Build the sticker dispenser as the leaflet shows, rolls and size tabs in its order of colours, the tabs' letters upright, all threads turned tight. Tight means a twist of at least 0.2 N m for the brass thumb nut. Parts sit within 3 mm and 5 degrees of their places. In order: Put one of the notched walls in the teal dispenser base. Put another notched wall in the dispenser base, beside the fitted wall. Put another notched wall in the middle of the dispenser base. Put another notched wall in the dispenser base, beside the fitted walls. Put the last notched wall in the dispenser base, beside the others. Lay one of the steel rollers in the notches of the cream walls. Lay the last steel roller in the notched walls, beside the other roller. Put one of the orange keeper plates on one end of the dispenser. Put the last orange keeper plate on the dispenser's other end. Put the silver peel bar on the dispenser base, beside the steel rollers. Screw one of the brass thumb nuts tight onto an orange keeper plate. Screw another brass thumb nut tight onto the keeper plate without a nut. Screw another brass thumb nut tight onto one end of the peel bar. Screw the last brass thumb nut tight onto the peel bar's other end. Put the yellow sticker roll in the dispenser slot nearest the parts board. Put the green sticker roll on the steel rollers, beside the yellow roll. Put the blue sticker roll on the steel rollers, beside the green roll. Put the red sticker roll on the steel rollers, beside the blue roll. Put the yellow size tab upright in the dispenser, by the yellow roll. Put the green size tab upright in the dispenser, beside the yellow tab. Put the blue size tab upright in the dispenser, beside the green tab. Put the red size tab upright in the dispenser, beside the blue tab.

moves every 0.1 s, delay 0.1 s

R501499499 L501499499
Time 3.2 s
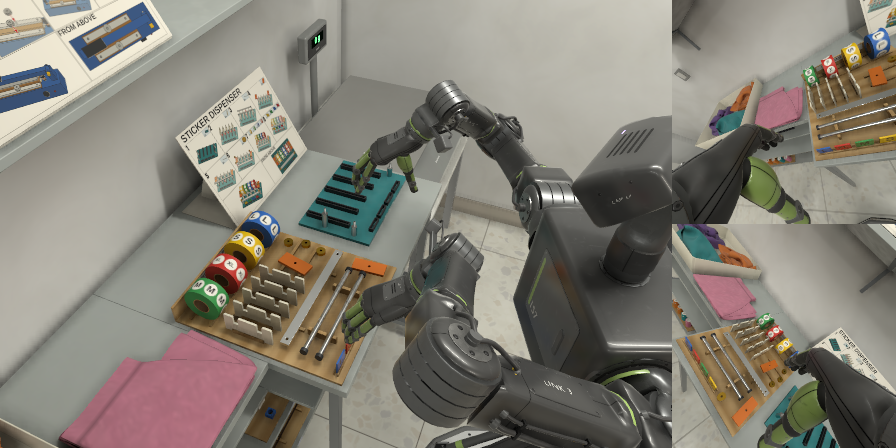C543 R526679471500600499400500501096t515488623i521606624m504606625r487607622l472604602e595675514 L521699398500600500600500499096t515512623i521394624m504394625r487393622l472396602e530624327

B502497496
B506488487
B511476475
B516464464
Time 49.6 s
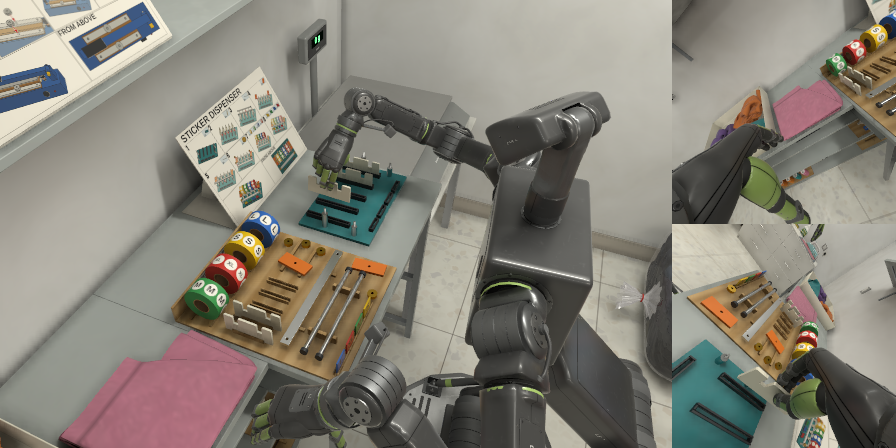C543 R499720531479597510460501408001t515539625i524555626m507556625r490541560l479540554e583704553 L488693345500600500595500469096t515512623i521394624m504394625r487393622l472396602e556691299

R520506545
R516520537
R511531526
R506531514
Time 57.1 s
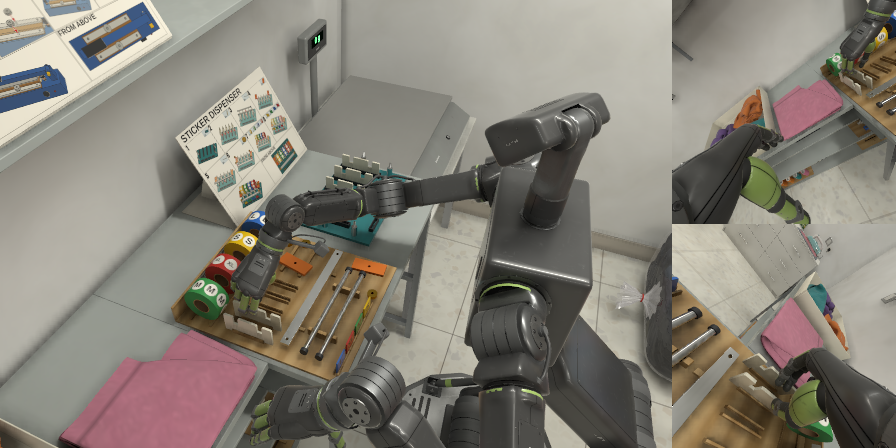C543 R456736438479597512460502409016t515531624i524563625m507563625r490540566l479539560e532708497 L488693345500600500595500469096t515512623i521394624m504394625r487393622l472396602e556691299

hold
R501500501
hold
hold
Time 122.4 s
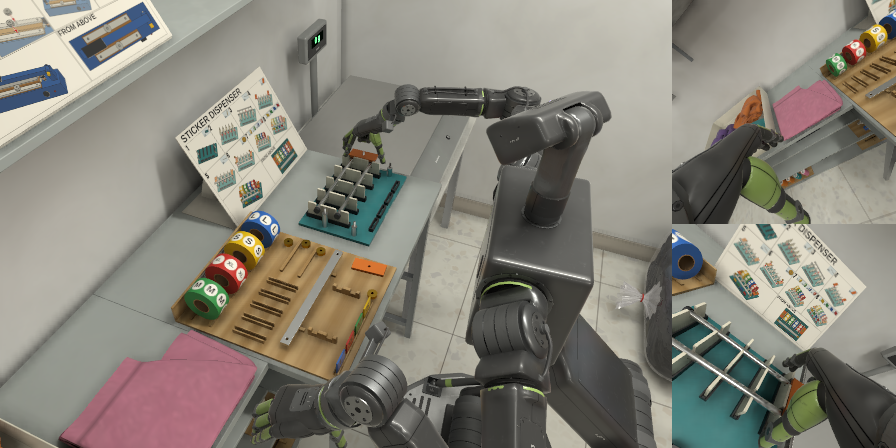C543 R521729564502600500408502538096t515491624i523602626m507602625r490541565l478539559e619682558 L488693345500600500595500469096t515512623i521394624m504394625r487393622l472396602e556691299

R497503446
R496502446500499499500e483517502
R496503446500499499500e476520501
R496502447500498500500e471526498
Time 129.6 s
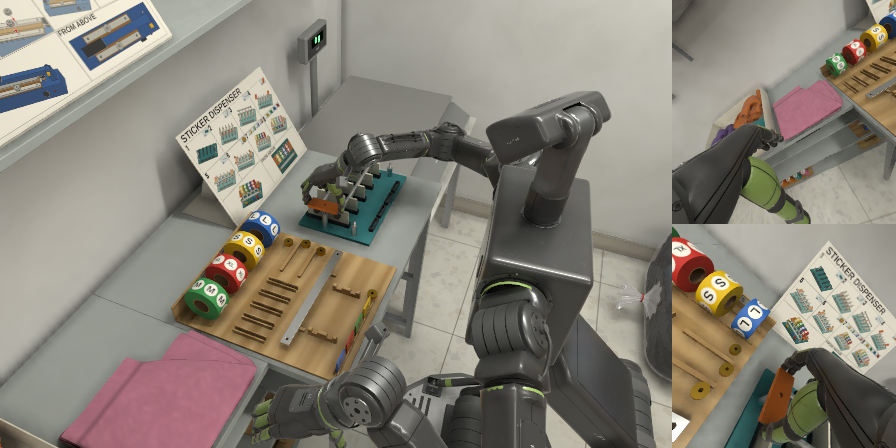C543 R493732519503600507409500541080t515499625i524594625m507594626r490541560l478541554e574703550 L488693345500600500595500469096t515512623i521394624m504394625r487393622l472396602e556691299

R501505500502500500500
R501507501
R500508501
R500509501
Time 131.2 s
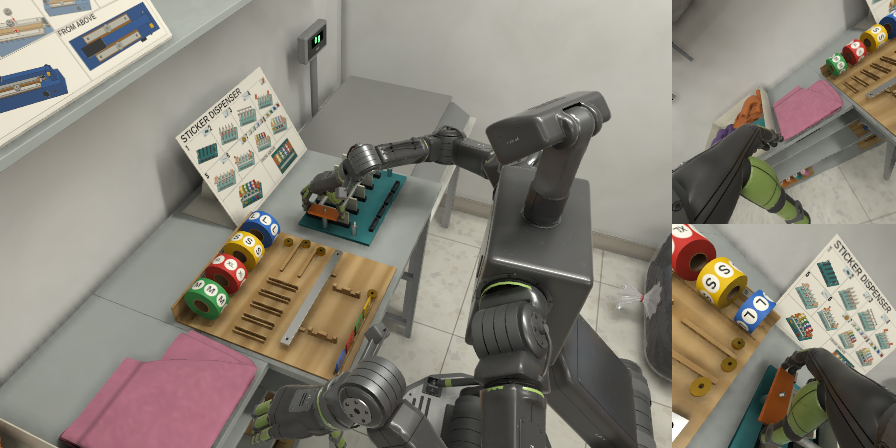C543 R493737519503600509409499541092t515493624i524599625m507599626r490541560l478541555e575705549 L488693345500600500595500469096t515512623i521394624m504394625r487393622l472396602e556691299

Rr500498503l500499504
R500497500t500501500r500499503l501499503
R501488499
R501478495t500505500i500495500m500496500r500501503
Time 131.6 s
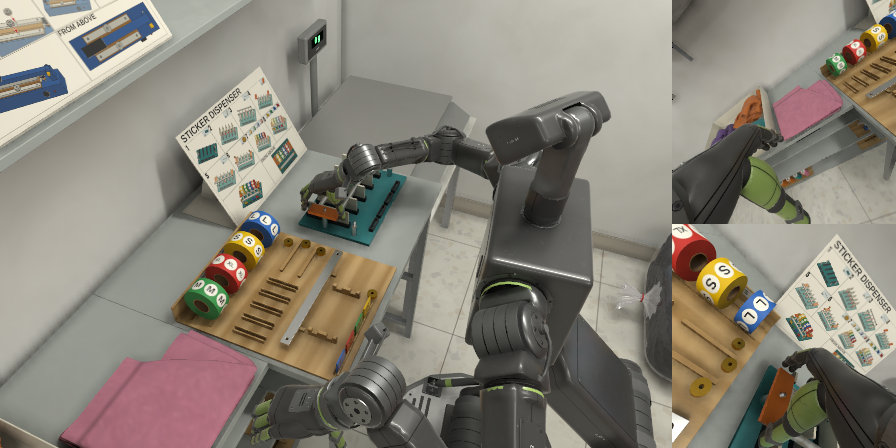C543 R493736519503600509409499541094t515492624i524601625m507601626r490539564l479539559e574705549 L488693345500600500595500469096t515512623i521394624m504394625r487393622l472396602e556691299

R499480481499500500500t500504501i500497501m500498500r500501501
R498489466t500505500i500495500m500496500r500501501
R497498459499500500500t500504500i500495500m500496500
R497505457498500500500t500509500i500491500m500490500e474507481
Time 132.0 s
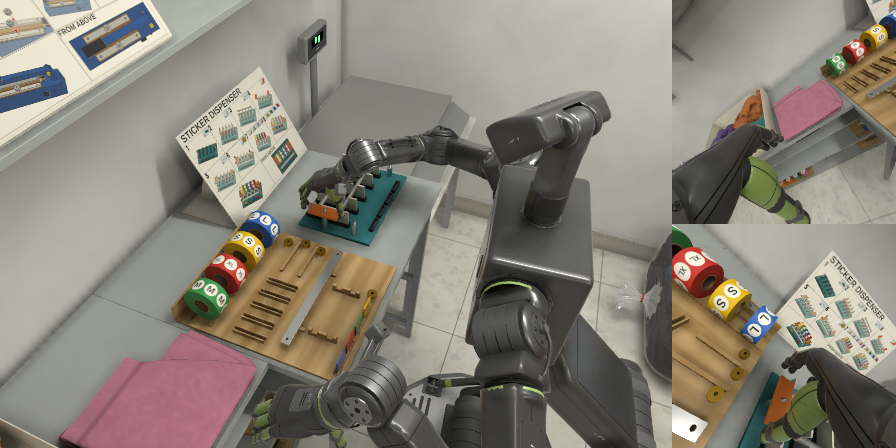C543 R492730508503600507409499541084t515498625i524596626m507598626r490540566l479539559e565706544 L488693345500600500595500469096t515512623i521394624m504394625r487393622l472396602e556691299

R497508457t500502500i500499500m500498500e474507479
R497508457499500501500t500504500i500499500m500497500r500500497l500501498
R498508457498500501500t500508500i500496500m500495500r500500501l500500501
R498508456t500510500i500489500m500488500r500500501l500500501
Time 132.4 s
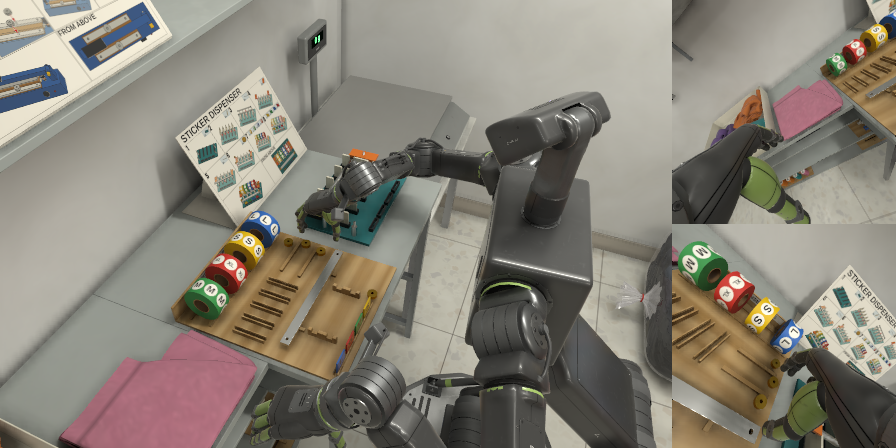C543 R490733488501600505409499541074t515503625i524592626m507592626r490540564l479539558e554710533 L488693345500600500595500469096t515512623i521394624m504394625r487393622l472396602e556691299

R497508457498500500500t500510500i500489500m500488500
R497508458t500509500i500489500m500488500
R498508457498499501500t500509500i500489500m500489500e481505469
R498509459t500508500i500495500m500494500
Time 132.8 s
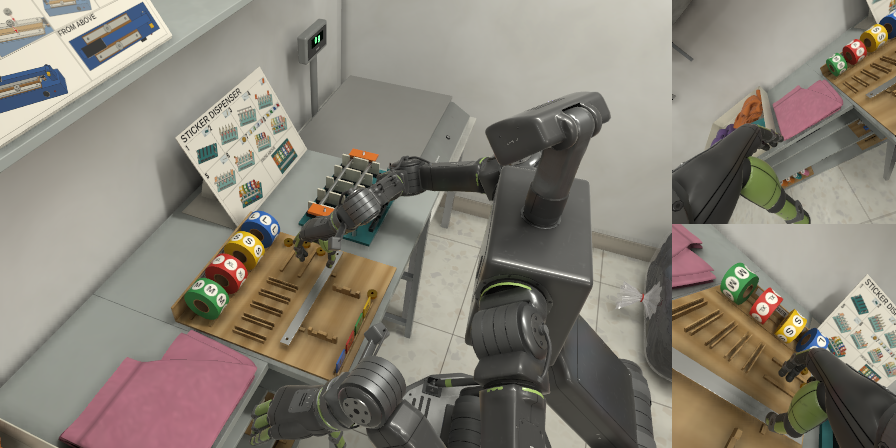C543 R489737469501600503409500541047t515516625i524578626m507577626r490540566l479539560e544713520 L488693345500600500595500469096t515512623i521394624m504394625r487393622l472396602e556691299

R498511471t500503500i500495500m500496500
R500514485499500500500t500499500i500498500e495502490
R501510494t500504499i500495499m500496499r500500499l500500499e497496500
R501503499t499502500i500499500m500500499r500499500l501500500e498494503
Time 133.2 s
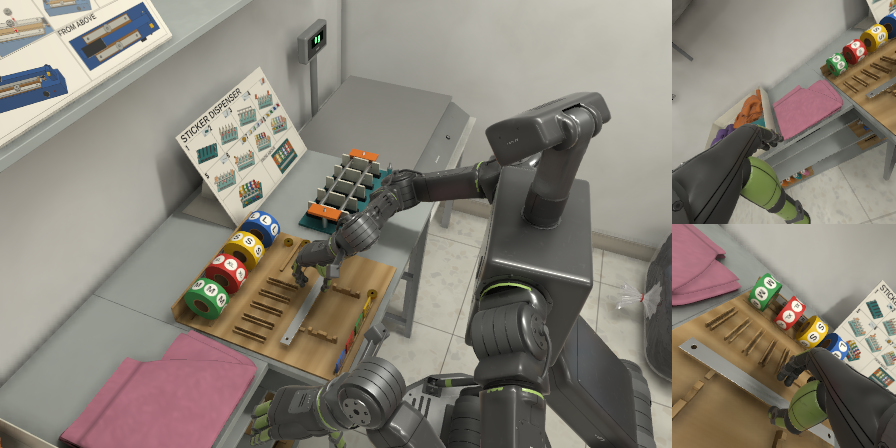C543 R488743457500600502408500540035t516520625i524571625m507571625r490540566l478539560e541714514 L488693345500600500595500469096t515512623i521394624m504394625r487393622l472396602e556691299

Rm500501500r500499500e498495501
Rr500500501
Rr500501500
hold
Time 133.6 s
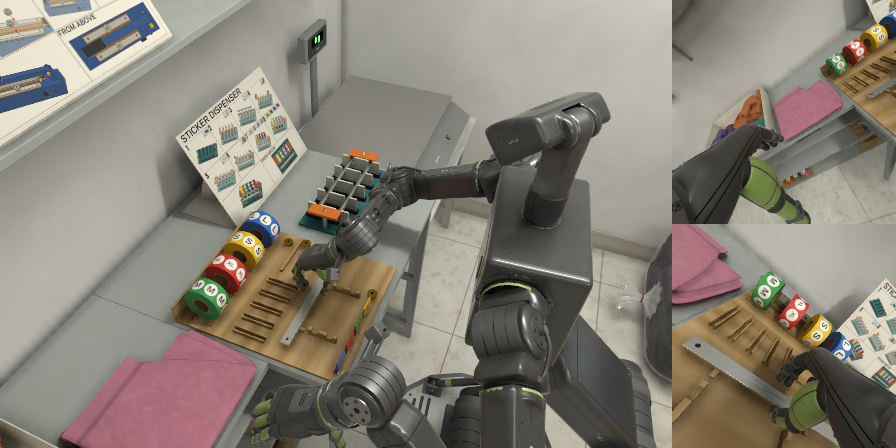C543 R488743457500600502408499540034t515522625i524571626m507572625r490540566l479539560e541713515 L488693345500600500595500469096t515512623i521394624m504394625r487393622l472396602e556691299

hold
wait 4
R501505501
R501511501
R501512501
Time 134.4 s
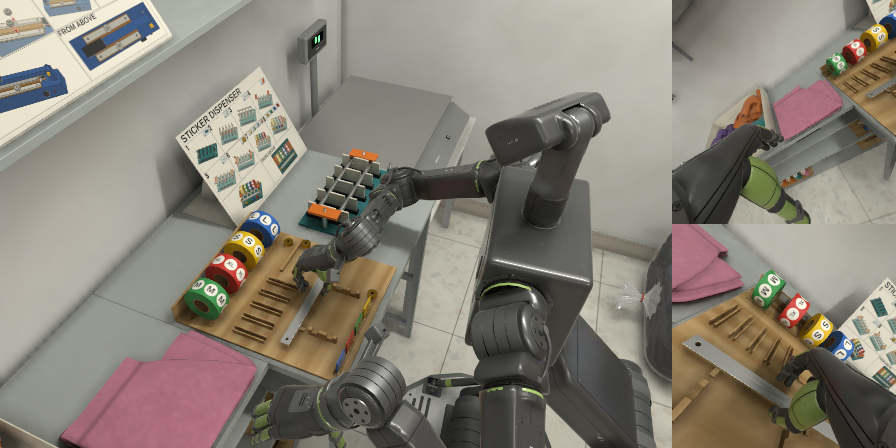C543 R488746457500600502408500540034t515522625i524571626m507572625r490540566l479539560e542714515 L488693345500600500595500469096t515512623i521394624m504394625r487393622l472396602e556691299

R501509501
R501505501500501500500
hold
hold
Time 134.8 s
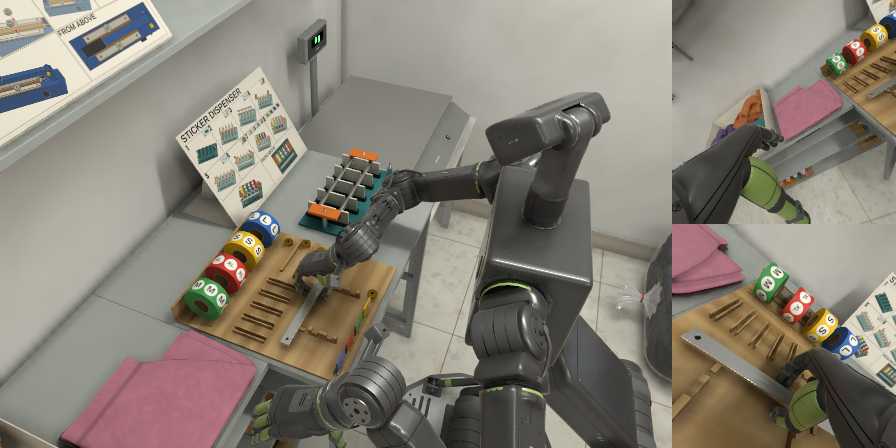C543 R488748457500600502409500541034t515522625i524571626m507572625r490540566l479539560e542715515 L488693345500600500595500469096t515512623i521394624m504394625r487393622l472396602e556691299

Rt500507500i500494500m500495500
hold
Rt500507500i500494500m500495500
Rt500506500i500494500m500495500
Rt500505500i500494500m500495500
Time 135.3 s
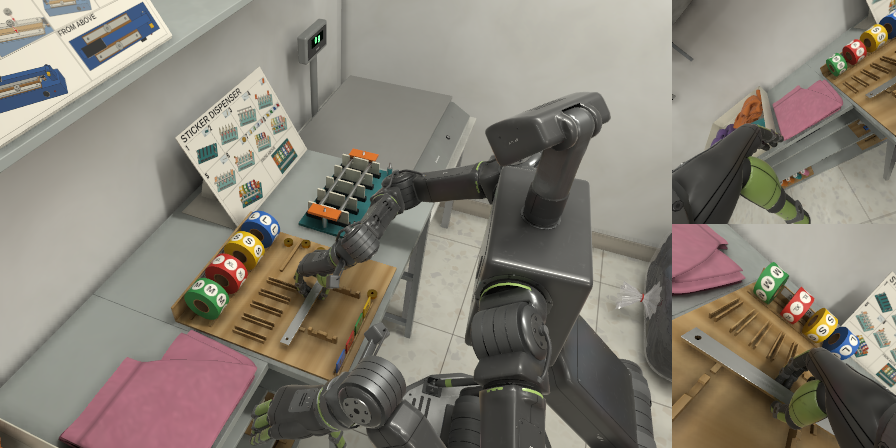C543 R488748457500600502409500541020t515529625i524564626m507566625r490540566l479539560e542715515 L488693345500600500595500469096t515512623i521394624m504394625r487393622l472396602e556691299

Rt500501500i500498500m500495500
Rt500505498i499496498m500499499
Rt501510497i499495498m499498498r500500498l500500499
R501498501t501513496i499494498m499497498r500500497l500500497
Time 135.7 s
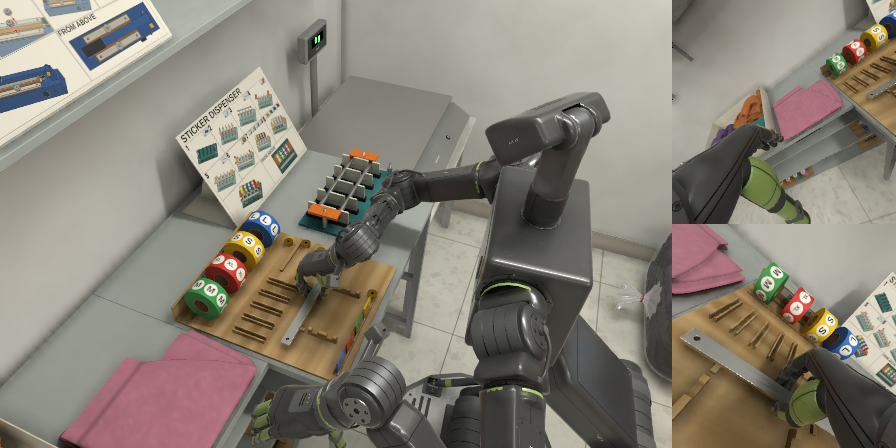C543 R488748457500600502409500541018t515530625i524563626m506564625r490540565l479539559e542715515 L488693345500600500595500469096t515512623i521394624m504394625r487393622l472396602e556691299

R501487501t501512497
R502474503t501511497r500500497l501500497
R507466513r500500497
R512463526l501501498e502476525
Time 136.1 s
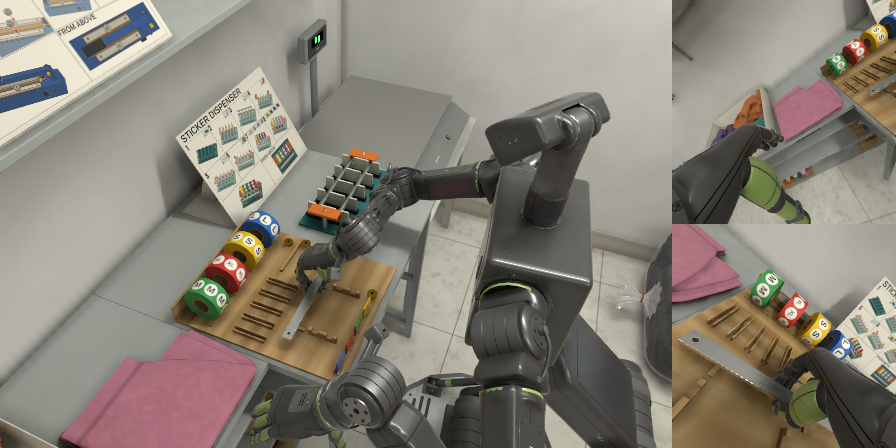C543 R489739459500600502409500541018t514531625i524563626m506564625r490540562l479539556e541712516 L488693344500600500595500469096t515512623i521394624m504394625r487393622l472396602e556691299

R518474539m500496498r500500497l500500498e512467543
R522488548e525473549
R524496551i499493498r500501497l500500498e535485546
R524497550500499499500e541491541
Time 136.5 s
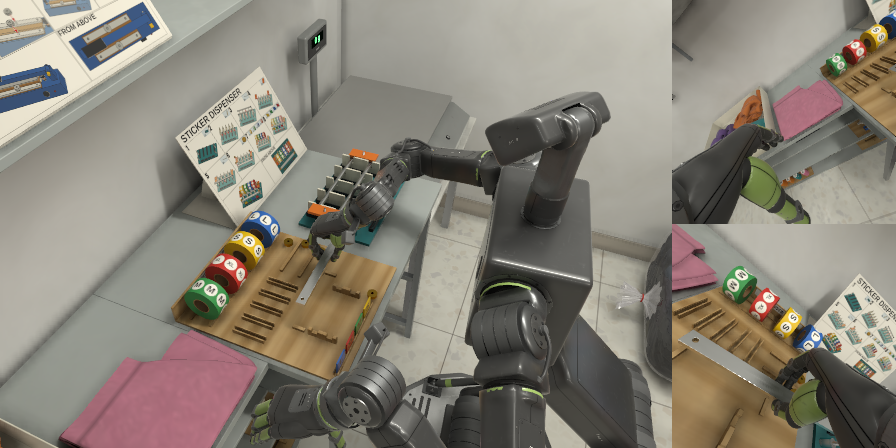C543 R498732479500600502409500541018t514531625i524563626m506564625r490540559l479539554e552701536 L488693345500600500595500469096t515512623i521394624m504394625r487393622l472396602e556691299

R523497550e546493537
R523497550m500496499r499501498l500501499e550490534
R523497550501500500500e553487531
R523496550
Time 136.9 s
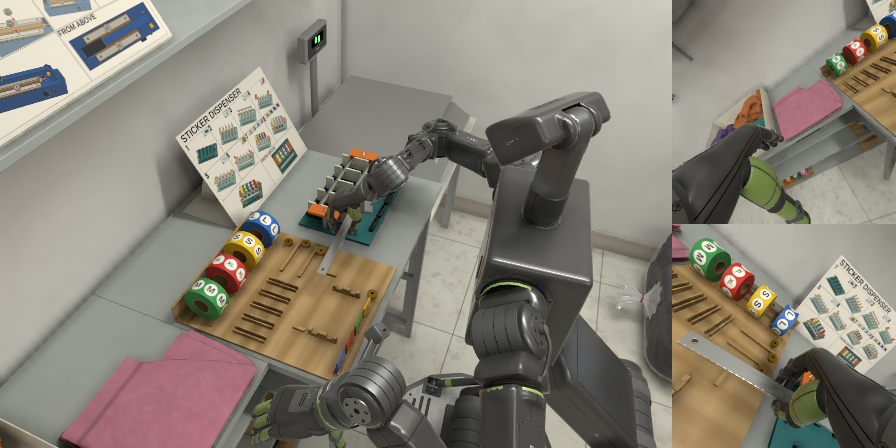C543 R508731501501600502408500540018t514531625i524563626m506564625r490541557l479540552e574697552 L488693345500600500595500469096t515512623i521394624m504394625r487393622l472396602e556691299

R523497551r500501499l500501499
R523497550500501499500
R523497550
R522497550
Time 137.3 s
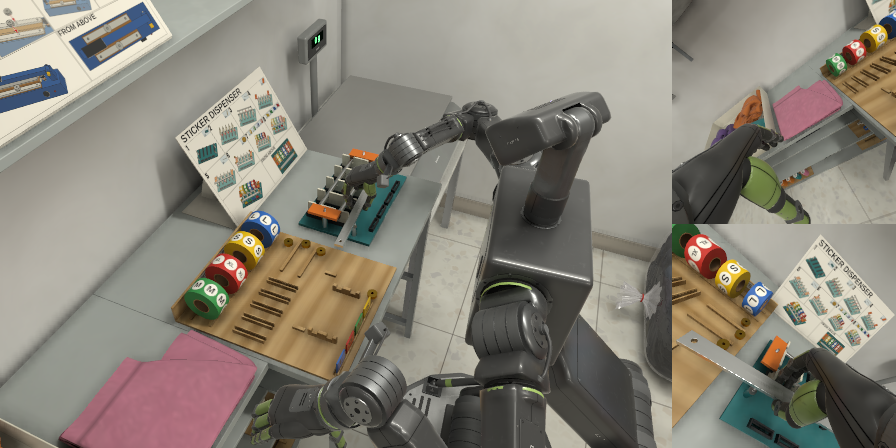C543 R519731523502600502409501541018t514531625i524563626m506564625r490542556l478541551e601689559 L488693345500600500595500469096t515512623i521394624m504394625r487393622l472396602e556691299

R522497550501500500500
R520499546
R514507532
R506514515
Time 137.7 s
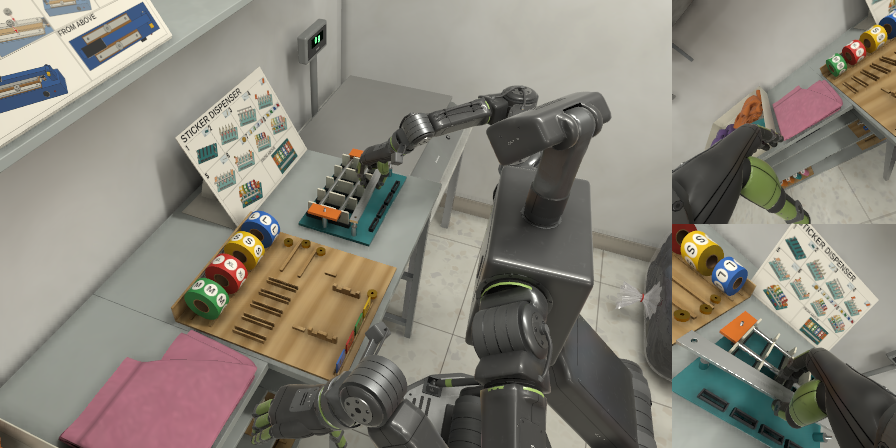C543 R527732542502600503409501541018t514531625i524563626m506564625r490542556l478541551e620679558 L488692345500600500595500469096t515512623i521394624m504394625r487393622l472396602e556691299

R502511506
hold
hold
hold
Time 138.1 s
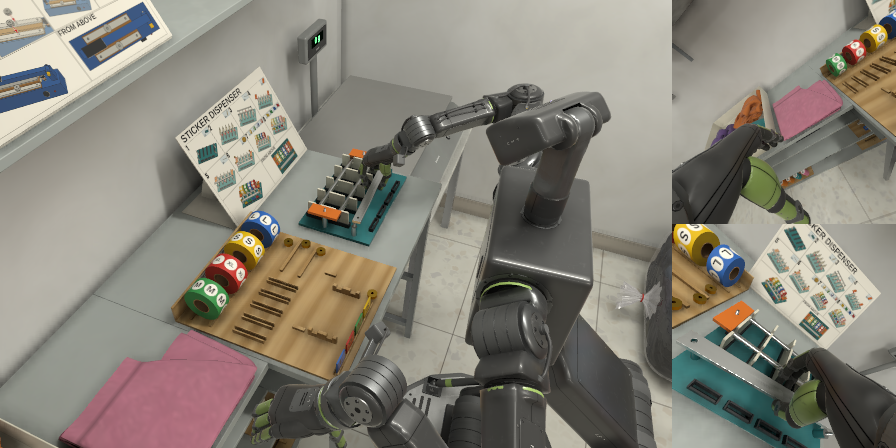C543 R528735543503600503409501541018t514531625i524563626m506564625r490542556l478541551e621678558 L488693345500600500595500469096t515512623i521394624m504394625r487393622l472396602e556691299

Rt503510497r500501500
R499499500
R498499499
hold
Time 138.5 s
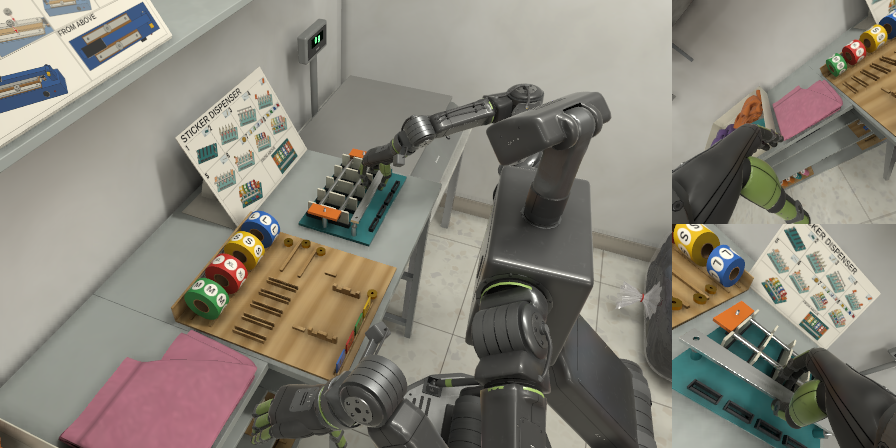C543 R528734543503600503409501541018t515531624i524563626m506564625r490543556l478541551e621679558 L488693345500600500595500469096t515512623i521394624m504394625r487393622l472396602e556691299

hold
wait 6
R500502501500501500500
R499505502t501510498
R499506501500501500500
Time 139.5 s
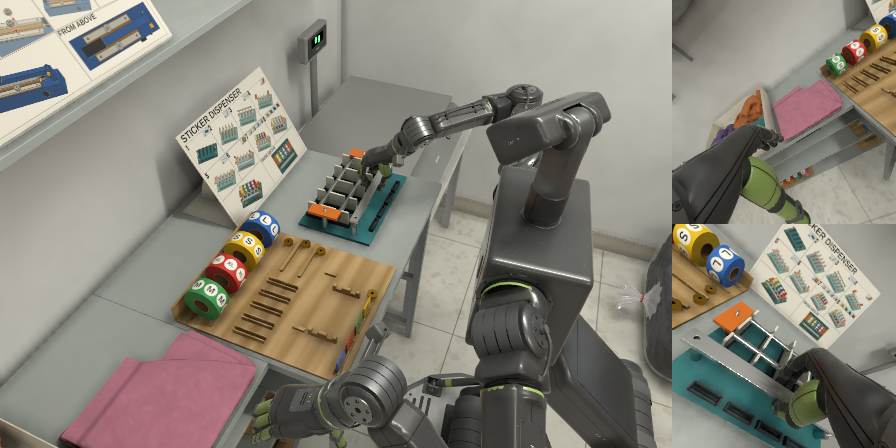C543 R528735543503600503409501542018t515531624i524563626m506564625r490543556l478541551e621679558 L488693345500600500595500469096t515512623i521394624m504394625r487393622l472396602e556691299

R500505500
R500504500
R500504500
R500504500
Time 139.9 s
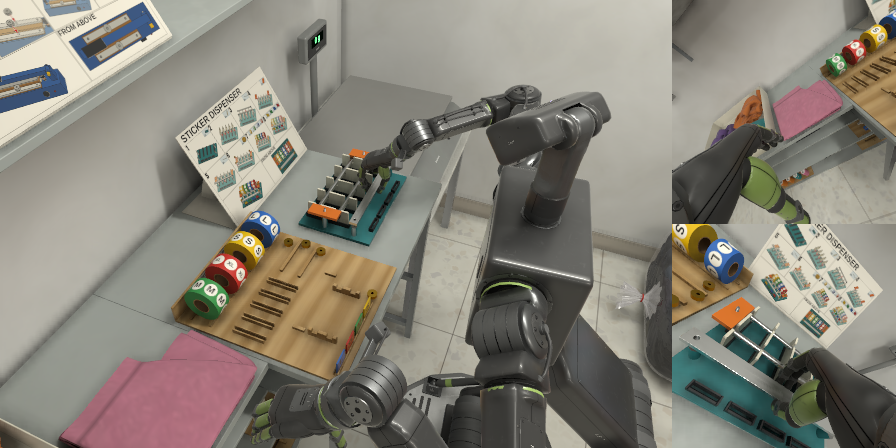C543 R528738543503600503409501542018t515530625i524563626m506564625r490543556l478541551e620680558 L488693345500600500595500469096t515512623i521394624m504394625r487393622l472396602e556691299

R500504500
R500504500
R500505500499500501500
R499506501
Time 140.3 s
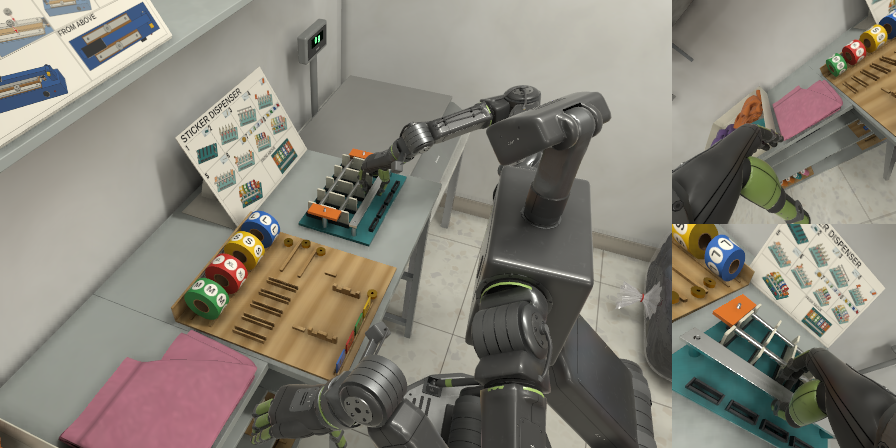C543 R528740543502600502409501542018t515530625i524563626m506564625r490543556l478541551e620680558 L488693345500600500595500469096t515512623i521394624m504394625r487393622l472396602e556691299

R500505501499500500500
R500504500499500500500
hold
hold
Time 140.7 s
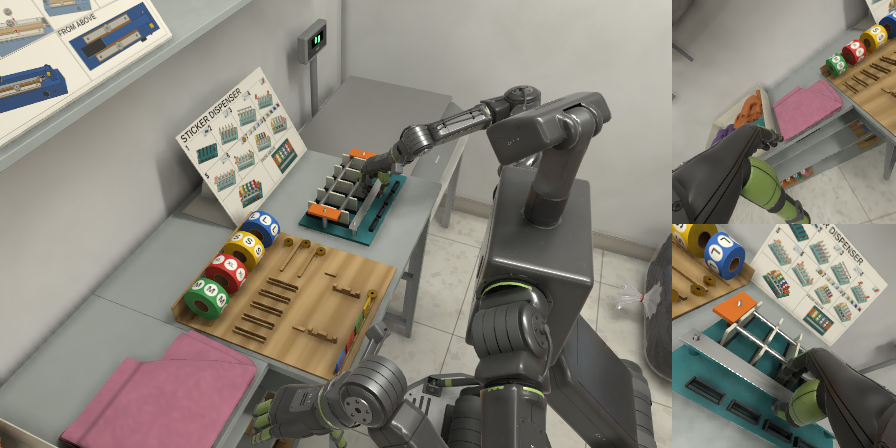C543 R528742543501600501409501542018t515530625i524563626m506564625r490543556l478541551e621680558 L488693345500600500595500469096t515512623i521394624m504394625r487393622l472396602e556691299

Rt500508498i499495499m500497499
Rt500503500i500498500m500499500
Rt500499500i500501500m500501500
Rt500497500i500503500m500503500
Rt500495500i500505500m500505500
Rt500494499i499507499m500507500r500498503l500500503
Rt501496499m500507500r500497504l500499503
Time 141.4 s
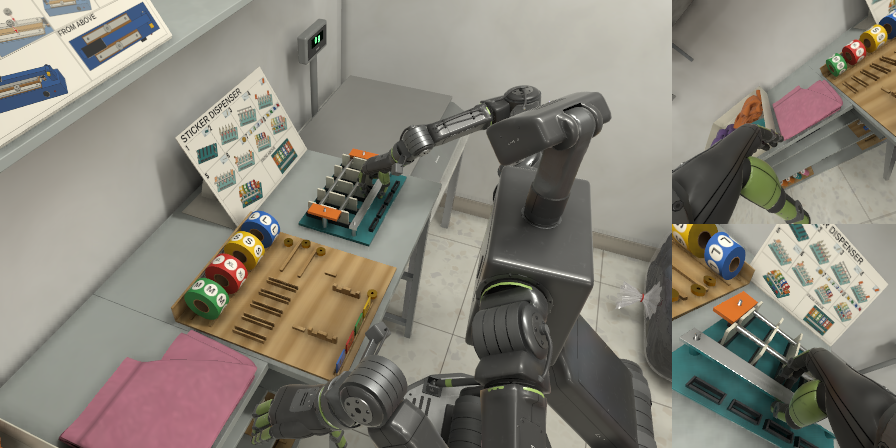C543 R528742543501600501409501542028t514525625i524568626m506568625r490543557l478541552e621680558 L488693345500600500595500469096t515512623i521394624m504394625r487393622l472396602e556691299

Rt501499499i499504499m500506500r500499505l501498506
R499498501t500499500i499504500m500506500r500499503
R499488501m501504500l500500503
R499475500500499500500r500500502l500500502
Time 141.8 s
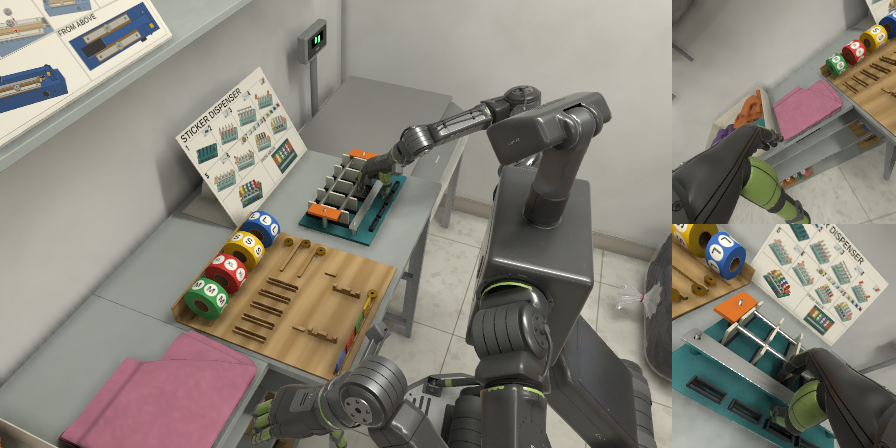C543 R528742543502600501409501542035t515523624i523572625m506574625r490541562l479539557e621679558 L488693345500600500595500469096t515512623i521394624m504394625r487393622l472396602e556691299

R498465497500496500500r500500502l500500502
R495462493500492500500i500499500m500499500r500500502
R489475484500482500500i501498500m500495500r500500502
R482489476500472500500i501497500r500500502
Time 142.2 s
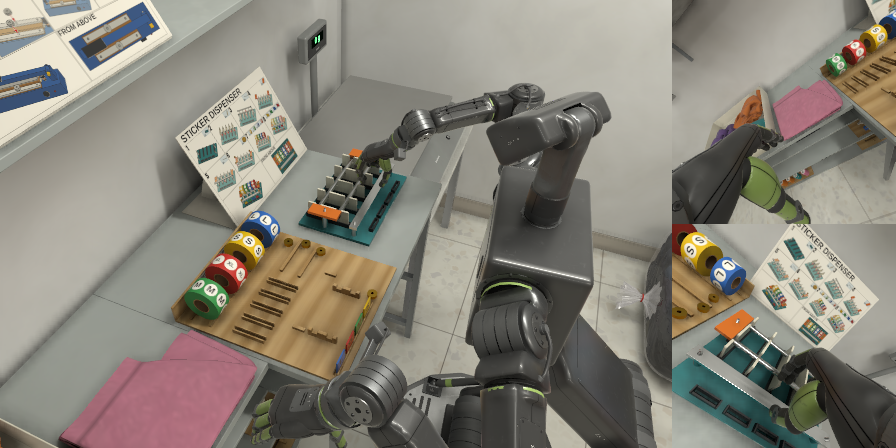C543 R525726539501600501404501528035t515523624i523572625m507574625r490540564l478540559e620679558 L488692345500600500595500469096t515512623i521394624m504394625r487393622l472396602e556691299

R479499472500469500500r500500502
R478504472500468500500
R478505472500468500500
R479504472500468500500e466514500
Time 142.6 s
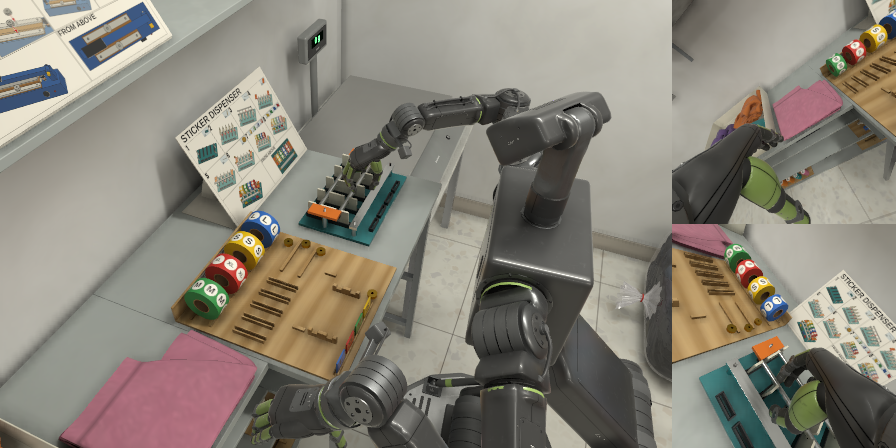C543 R515728527502600501402502479033t515523624i524570625m507571625r490540566l478540559e608685559 L488693345500600500595500469096t515512623i521394624m504394625r487393622l472396602e556691299

R479504471500467500500e462513498
R479505471500467500500
R479506472500468500500
R478505472500468500500
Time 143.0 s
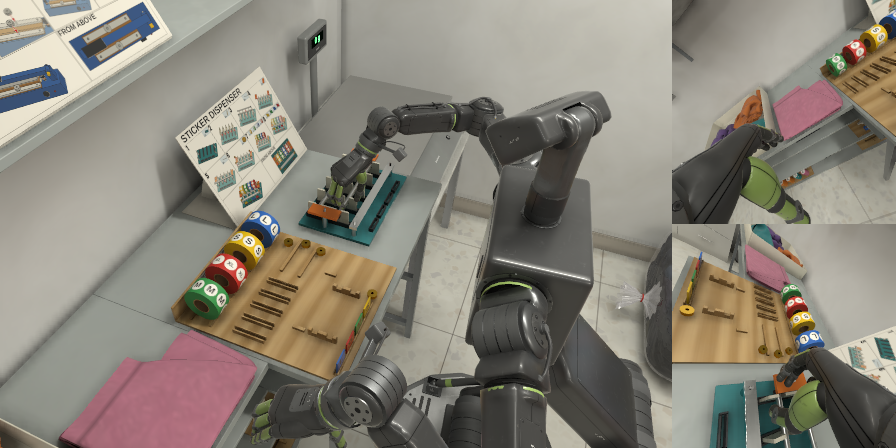C543 R507730515502600501421503439033t515523624i524570625m507571625r490540566l478540559e590692557 L488693345500600500595500469096t515512623i521394624m504394625r487393622l472396602e556691299

R479505471500468500500
R479505471500468500500
R479505472500468501500
R480507473500469501500
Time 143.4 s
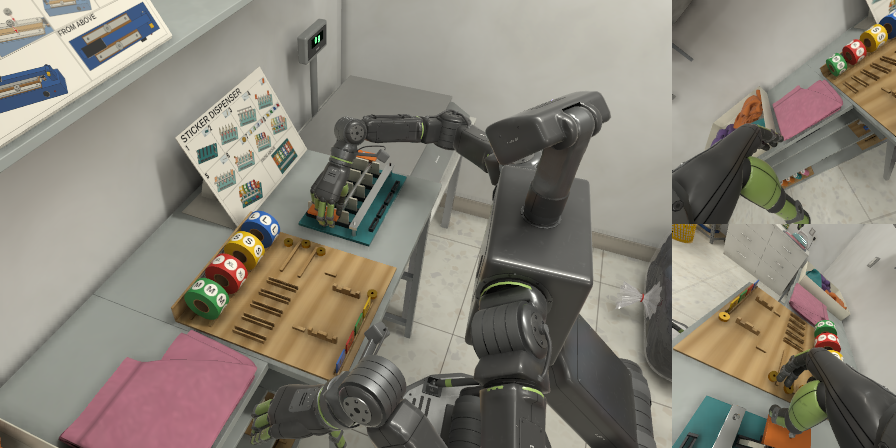C543 R496733501503600501466502406033t515523624i524570625m507571625r490540566l478540559e568697549 L488693345500600500595500469096t515512623i521394624m504394625r487393622l472396602e556691299

R484516478500475500500
R489524484500482500500
R495525492500490501500
R499521498e498506496
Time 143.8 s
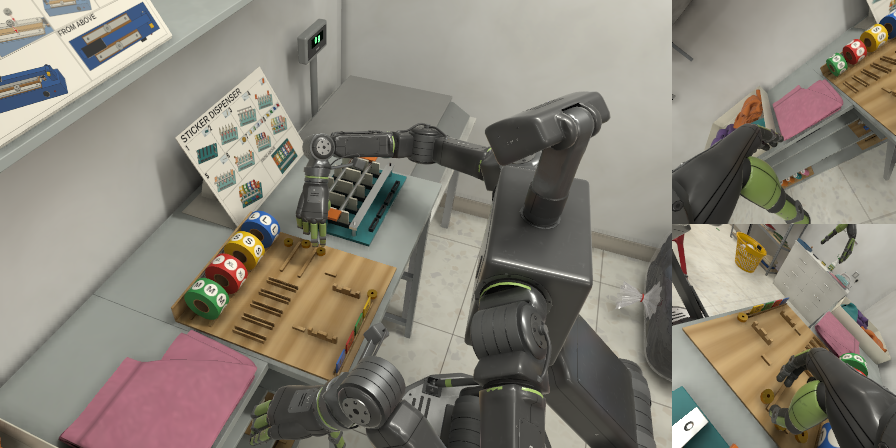C543 R491740493503600501493501400033t515523624i524570625m507571625r490540566l478540559e557702540 L488693345500600500595500469096t515512623i521394624m504394625r487393622l472396602e556691299

R501512501
R501503502
R501500501
hold
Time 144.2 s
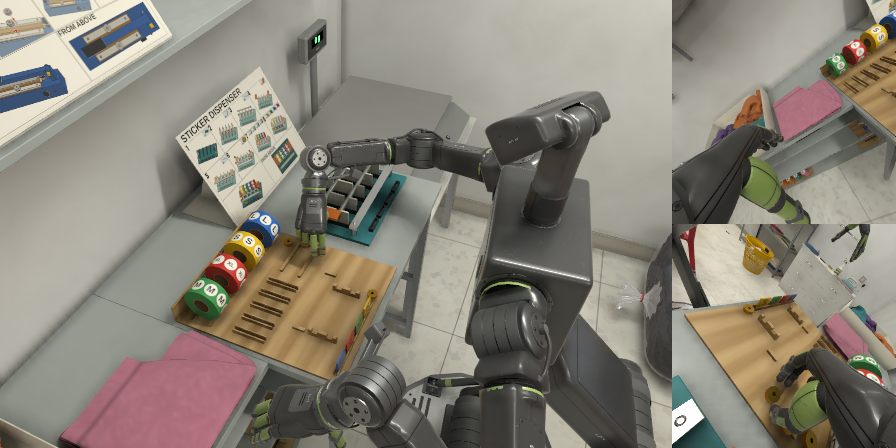C543 R491745493502600501494501400033t515523624i524570625m507571625r490540566l478540559e557702540 L488693345500600500595500469096t515512623i521394624m504394625r487393622l472396602e556691299

hold
hold
hold
R502499501
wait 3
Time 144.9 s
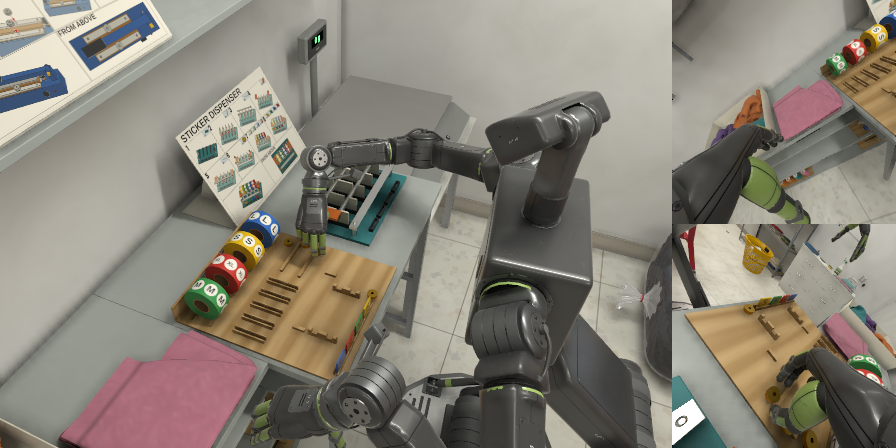C543 R491745493502600501494501400033t515523624i524570625m507571625r490540566l478540559e557702540 L488693345500600500595500469096t515512623i521394624m504394625r487393622l472396602e556691299

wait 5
R502504501
R503509502500500499500
R503511502
R502509501
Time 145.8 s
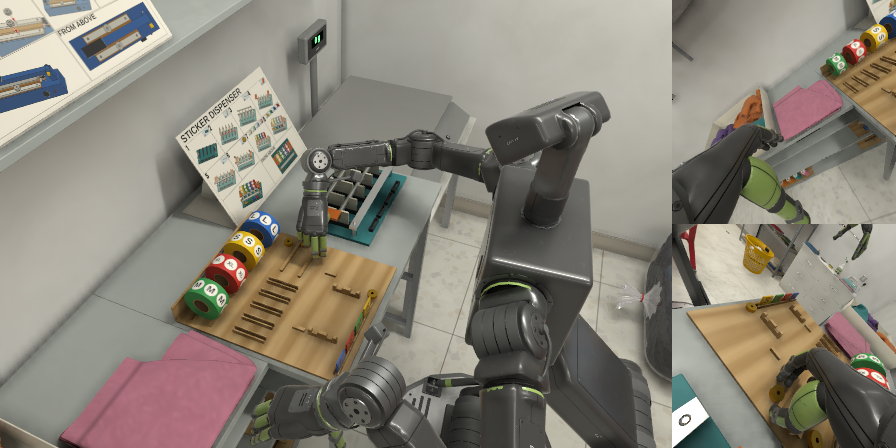C543 R492748494503600501494501400033t515523624i524570625m507571625r490540566l478540559e558704540 L488693345500600500595500469096t515512623i521394624m504394625r487393622l472396602e556691299

R501505500
hold
Rt500501500
Rt500505500i500496500m500495500
hold
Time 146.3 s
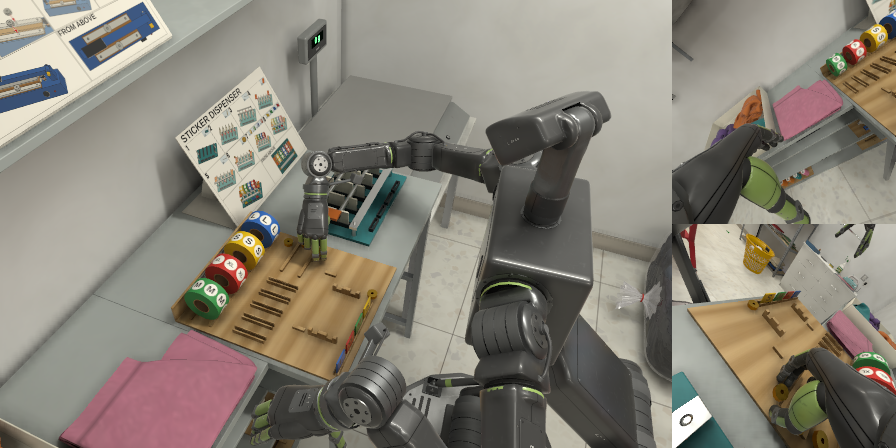C543 R492749494503600502494502400032t515523625i524569625m507570625r490540566l478540559e558704540 L488693345500600500595500469096t515512623i521394624m504394625r487393622l472396602e556691299

Rt500505500i500496500m500495500
Rt500506499i500496500m500495500
Rt500506499i500496500m500495500
Rt500506500i500496500m500495500
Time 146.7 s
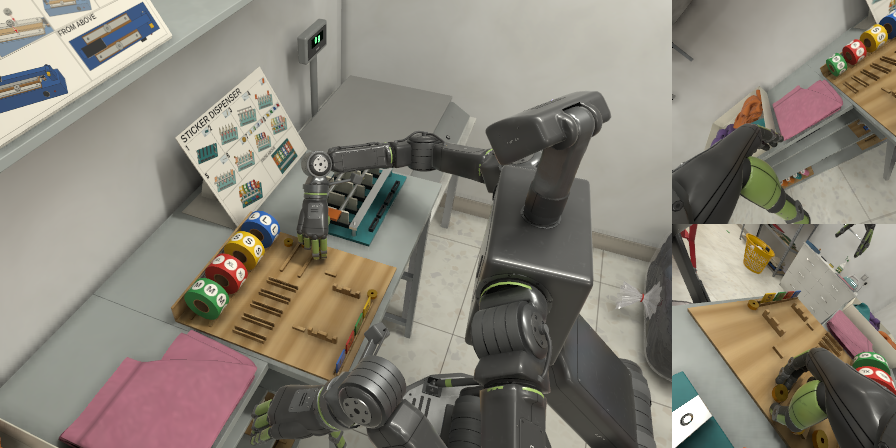C543 R492749494503600502494502400020t515527624i524564625m507563625r490540566l478540559e558704540 L488693345500600500595500469096t515512623i521394624m504394625r487393622l472396602e556691299

Ri500496500m500495500
Rt500501500i499500500m500499500
Rt501506498i499499499m499498498r500500499l501500499
Rt501509497i499497499m499497498r500500497l501500497
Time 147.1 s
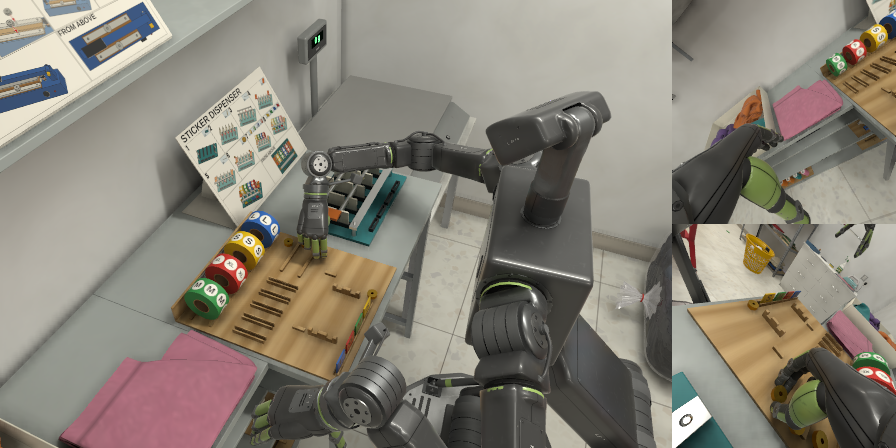C543 R492749494503600502494502400019t515528624i523563625m506561625r490540565l479540559e558704540 L488693345500600500595500469096t515512623i521394624m504394625r487393622l472396602e556691299

hold
Rt500509498i500496499m500496499r500500497
Ri499495499r500500497l500500498
Rl500500498
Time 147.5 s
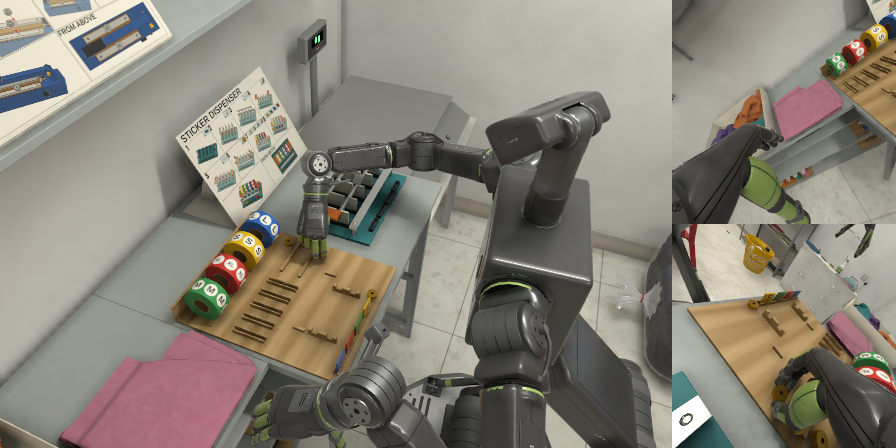C543 R492750494503600501494502400017t515529624i524562625m506560625r490540561l479540556e558704540 L488693345500600500595500469096t515512623i521394624m504394625r487393622l472396602e556691299

Ri499496499r500500497l500501498
R501498501
R501490502500499500500r500501497l500501498
R501480503500496500500
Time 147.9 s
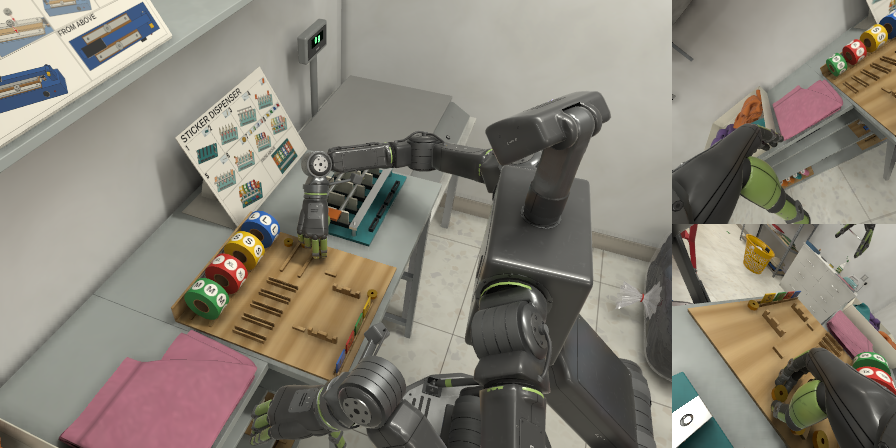C543 R492748494503600502495502400017t515529624i524562625m506561625r490540559l479541554e558704540 L488693345500600500595500469096t515512623i521394624m504394625r487393622l472396602e556691299

R502477509500488501500
R502479516500480501500r499501498l500501498
R502481521500474500500
R502483523500471500500
